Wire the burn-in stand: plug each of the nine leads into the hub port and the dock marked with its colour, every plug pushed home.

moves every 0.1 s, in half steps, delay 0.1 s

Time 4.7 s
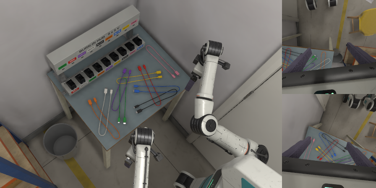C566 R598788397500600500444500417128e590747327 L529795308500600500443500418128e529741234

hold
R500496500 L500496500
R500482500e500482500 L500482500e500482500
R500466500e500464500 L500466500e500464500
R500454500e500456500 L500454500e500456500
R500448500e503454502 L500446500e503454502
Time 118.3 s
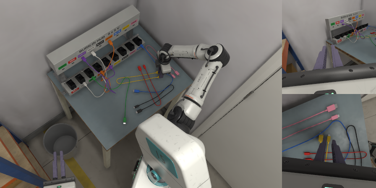C566 R569859436504600501522500402020e608740401 L441819311482517597598503518017e476792176

R500528500
R500514500
hold
hold
R500500500500500500480
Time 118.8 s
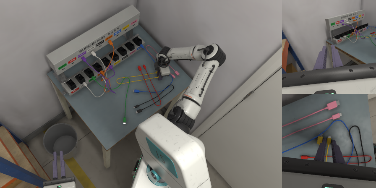C566 R569864436504600501522500402020e606742403 L441819311482517597598503518017e476792176

hold
hold
hold
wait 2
R500492500
R500482500
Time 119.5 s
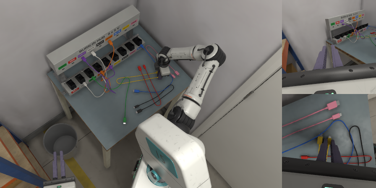C566 R569863436504600501522500402012e606742403 L441819311482517597598503518017e476792176

R499458502500498500500
R494438501500494500500
R484430501500484500500
R470434504500468500500
R455456505498450499500e503510502
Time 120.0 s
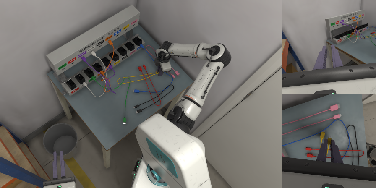C566 R565848437504600502535500406012e610735398 L441819311482517597598503518017e476792176

R441480507498436499500
R433496509500428500500
R428500508502426501500
R428500508503424500500
R430500509503424500500
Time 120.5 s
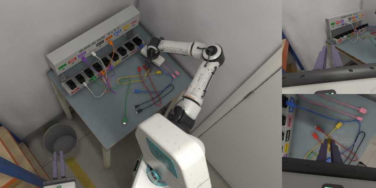C566 R547845439503600504586499448012e605745404 L441819311482517597598503518017e476792176

R430502509502426501500
R430502509502426501500
R431500507502424501500
R431500507502424501500
R431500507502426501500
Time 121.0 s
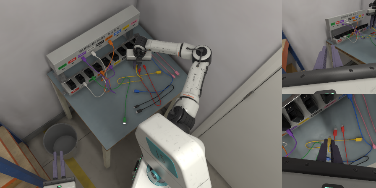C566 R528845441499600506598500517012e596758409 L441819311482517597598503518017e476792176

R433500509502428501500
R439502510502438501500
R449506513502452501500
R461512517502470501500
R472518519500486500500
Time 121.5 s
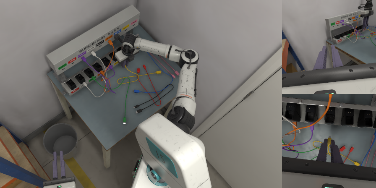C566 R513847444496600505578500563012e585770412 L441819311482517597598503518017e476792176

R478518521
R484516518
R491510513502500501500
R495506507
R498502503
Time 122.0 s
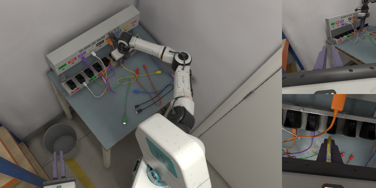C566 R509850448495600505576500565012e580775412 L441819311482517597598503518017e476792176

hold
hold
hold
hold
R498500503
R494500508
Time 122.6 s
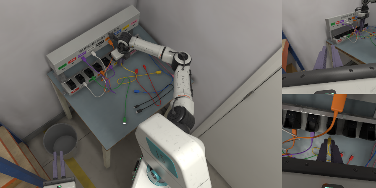C566 R509850449495600505576500565012e579775412 L441819311482517597598503518017e476792176

R491500509
R491500509502500501500
R490502510
R489500512503500502500
R487502515
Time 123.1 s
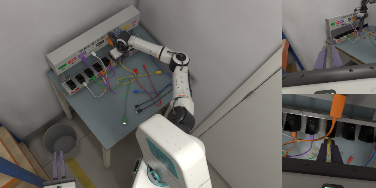C566 R508850450496600505576500565012e577776411 L441819311482517597598503518017e476792176

R484502518504500505500
R482502522505500506500
R480502525
hold
hold
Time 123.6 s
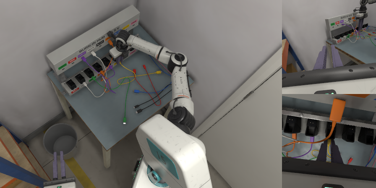C566 R507850451496600505576500565012e575777411 L441819311482516597598504518017e476792176

hold
hold
hold
hold
R489500512
R495500507505500503500
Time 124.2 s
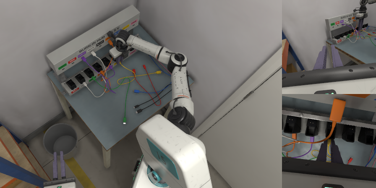C566 R507850451496600505576500565012e575777411 L441819311482517597598503518017e476792176

R500500500502500501500
R502500497500500500500
R503500495
hold
hold
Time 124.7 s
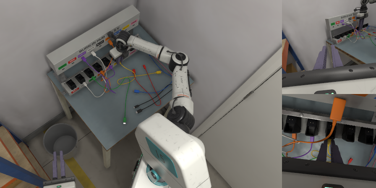C566 R507850451495600506576500565012e577776412 L441819312482517597598503518017e476792176

R500498500500500500500
hold
hold
hold
R500500500
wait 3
R500500500500500500511
R502500497498500499500
hold
R501500498
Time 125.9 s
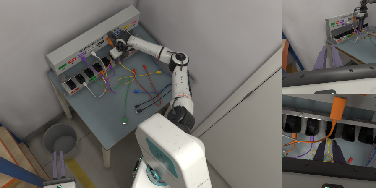C566 R507850450495600506576500565023e577776412 L441819311482517597598503518017e476792176

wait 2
R501500498
R502496497
R505490496
R509478491
R515470489500506500500
R527472490503516502500
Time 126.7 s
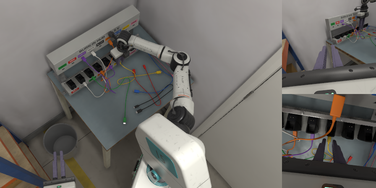C566 R509847449495600506577500564023e580773412 L441819311482517597598503518017e476792176

R540480492508528506500
R557490496513546509500
R566498500517556510500
R566500500519556508500
R556500500517550504500
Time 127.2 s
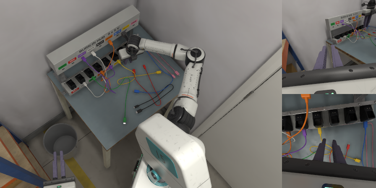C566 R523843448494598520595500532023e597757409 L441819311482517597598503518017e476792176

R536502501510534503500
R519508501506518502500
R509512501
R503514500
R500512500
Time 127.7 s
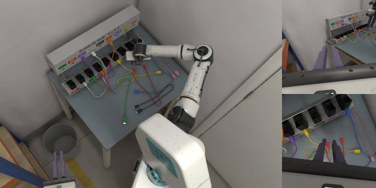C566 R530845448497596529599500510023e599753408 L441819311482517597598503518017e476792176

R500508500
hold
hold
R498500499500500500512
hold
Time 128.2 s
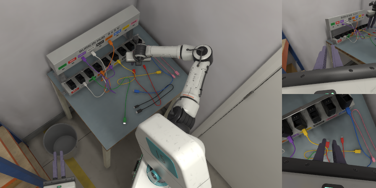C566 R530847448497596529599500510023e599753408 L441819311482517597598503518017e476792176

R498500499
R500502497
R499508494
R499522494
R500534497
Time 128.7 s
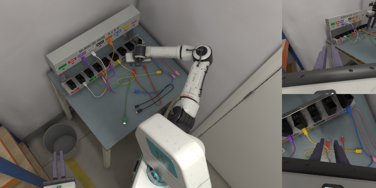C566 R530849447497596529599500510035e598754408 L441819311482517597598503518017e476792176

R500546500
R500550500
R500542500
R501532498
R502518494
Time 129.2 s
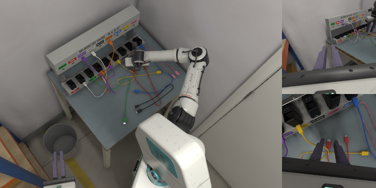C566 R530860447497596529599500510035e595760410 L441819311482517597598503518017e476792176

R501506488
R502500484
R503500482
R502502487
R501504491
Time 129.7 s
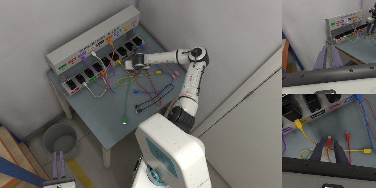C566 R530861443497596529599500510035e596759409 L441819311482517597598503518017e476792176

R501510496
R501514498
R502514501
R501510498
hold
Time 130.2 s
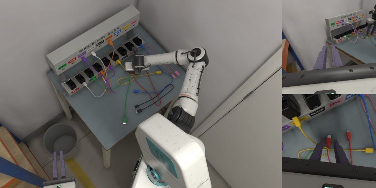C566 R530864443497596529599500510035e595760410 L441819311482517597598503518017e476792176

hold
R500502500
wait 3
R501500498
hold
hold
R501502498
R501502498498500499465
hold
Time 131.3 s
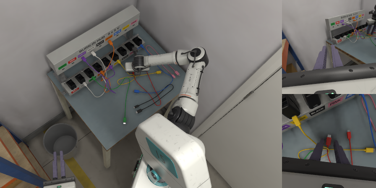C566 R530864442497596528599500510035e595760410 L441819311482517597598503518017e476792176

hold
R500500500
hold
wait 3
R500494500
R502484497
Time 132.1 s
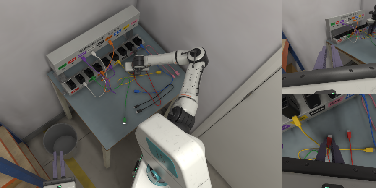C566 R530864442497596528599500510016e595760410 L441819311482517597598503518017e476792176

R509460491
R516434482
R527410462
R534398445500498500500
R527394431500494500500e546422459
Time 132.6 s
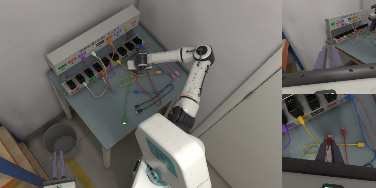C566 R535847436497596529599500510016e603744405 L441819312482517597598503518017e476792176

R512394420498490499500
R492394418498486499500
R475398418498484499500
R457414433498482499500
R441434448498480499500
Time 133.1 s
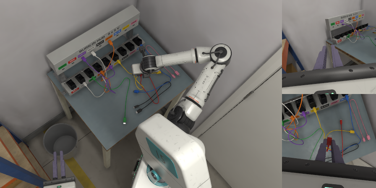C566 R534819415494595529598500522016e610735398 L441819311482517597598503518017e476792176

R429462462500480500500
R420484471500482500500
R420496475499482502500
R422502479499484502500e400648537
R418504484502484501500e390628517
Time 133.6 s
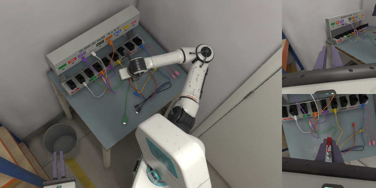C566 R515812406489596527592500539016e589765411 L441819312482517597598503518017e476792176

R408502488502482501500e386584505
R397510500500482500500e401536501
R388512513502480501500e412508499
R380514520500480503500e417498495
R379516525500482503500e419502489
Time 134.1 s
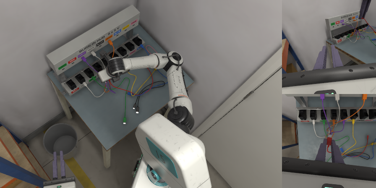C566 R487814406485596525584499554016e561776411 L441819311482517597598503518017e476792176

R386516529502484504500
R396516532502486504500
R417516537500490503500
R438514539500494503500
R459514537
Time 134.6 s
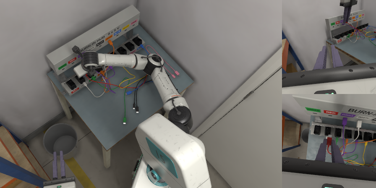C566 R460818414482596523577499564016e542777406 L441819311482517597598503518017e476792176

R474514530
R481514526
R482516522
R482518522
R483518520
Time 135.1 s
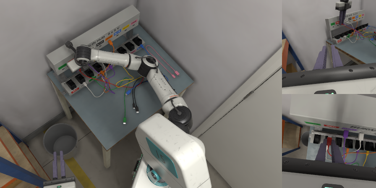C566 R453822421481596523576500565016e538777404 L441819311482517597598503518017e476792176

R490512515
R493506507
hold
hold
hold
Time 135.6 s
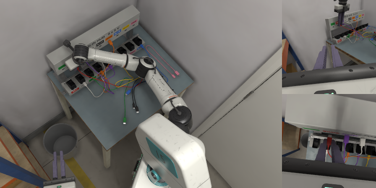C566 R451824424481595523576500565016e537777403 L441819311482517597598503518017e476792176

hold
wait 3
R503500500
hold
R500500500
hold
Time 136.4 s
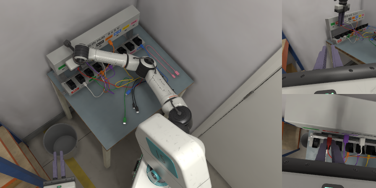C566 R451824424481595523576500565016e537777404 L441819311482517597598503518017e476792176

hold
R495500504
R491500509
R489500512502500501500
R489500512
R489500512502500504500
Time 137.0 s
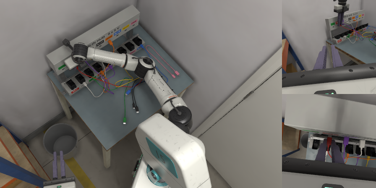C566 R450824426481595523576500565016e535777403 L441819311482517597598503518017e476792176

R488500514
R486500517
R483500520
R483500520
R488500514505500503500
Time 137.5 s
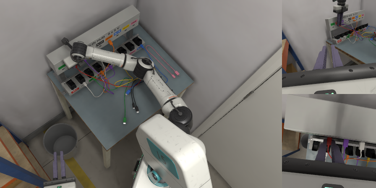C566 R448824427481596522576500565016e533776402 L441819311482517597598504518017e476792176

hold
hold
R491500509
R497500505502502504500
R500500500
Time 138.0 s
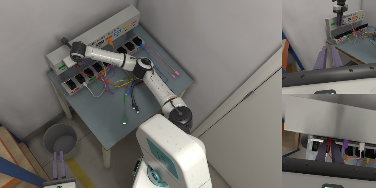C566 R448824427481595523576499565016e534776402 L441819311482517597598503518017e476792176

R501500498499500502500
R502500497500500500500
hold
hold
R502500497498500499510
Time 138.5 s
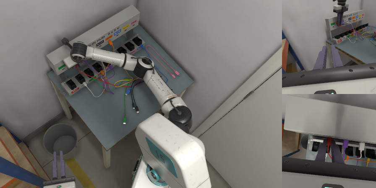C566 R448824427480595524576500565016e535776403 L441819312482517597598503518017e476792176

hold
hold
hold
hold
hold
hold
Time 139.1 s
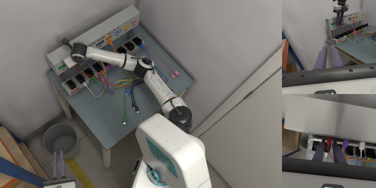C566 R449824427481595523576500565026e535776402 L441819311482517597598503518017e476792176

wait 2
R501496498
R503488495
R510476490500498500500
R516468484500494500500
R529472479498480499500
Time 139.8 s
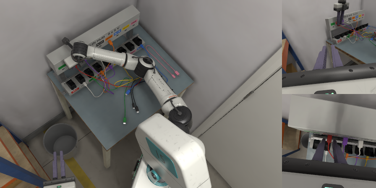C566 R451819424480595523575500566026e537775404 L441819311482517597598503518017e476792176

R545482478497464498494
R560494474496446495500
R572498468496432495500
R579500465496424492500
R581500465496422492500
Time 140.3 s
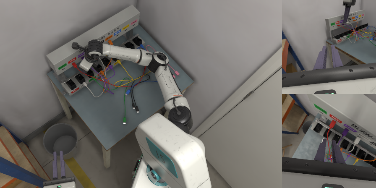C566 R468817417476597509531499595020e556774411 L441819311482517597598503518017e476792176

R581502465497422493500
R581502465499422492500
R581506465500420490500
R581514465500420493500
R581530465500422493500
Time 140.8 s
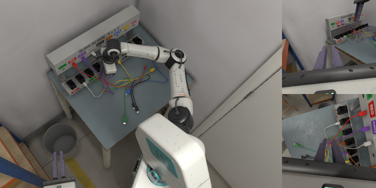C566 R490818407482598493459499591020e575770413 L441819311482517597598503518017e476792176

R581546465503422492500
R579558465505422493500
R580564466503422495500
R581568465503422495500
R580568466505422496500
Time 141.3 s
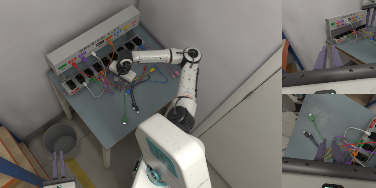C566 R512834397495599488408500539020e590763411 L441819311482517597598503518017e476792176

R578566467507426497500
R574564469506430499500
R556558476503446500500
R536548484503464500500
R519530491503482500500
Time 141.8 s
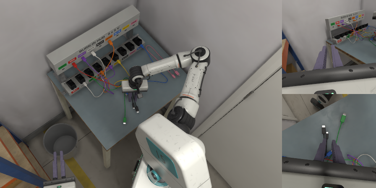C566 R529851390501600492401500484020e597757409 L441819311482517597598503518017e476792176

R507514497500494500500
R502506501
hold
R500500500
hold
hold
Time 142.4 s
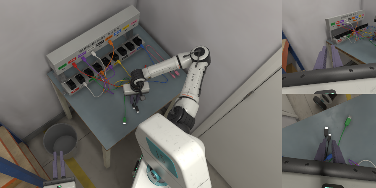C566 R530853390501600492402500481020e597757409 L441819311482517597598503518017e476792176

R500504500
R499510502
R499524502503498500500
R500536500
R500540497
R500538500
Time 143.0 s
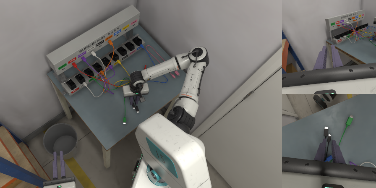C566 R530859390502600493402500481020e595761410 L441819311482517597598503518017e476792176

R499528502
R500514500
R500506500
hold
hold
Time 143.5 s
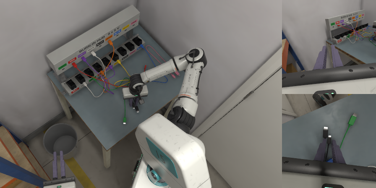C566 R529863390501600494402500481020e594763410 L441819311482517597598503518017e476792176

R502502497498500499480
hold
hold
hold
hold
